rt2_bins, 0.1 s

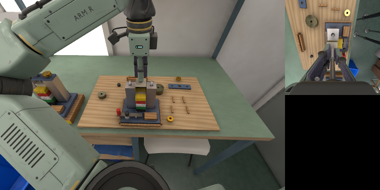R 554 -118 198, 1 -2 -100, -95 32 -2, 11. Base. Head -17 47. Camera 232 -24 452, 65 -20 -73, -30 -95 0

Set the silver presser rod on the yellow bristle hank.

0 127 128 128 129 131 128 255 128 128 128 128 128
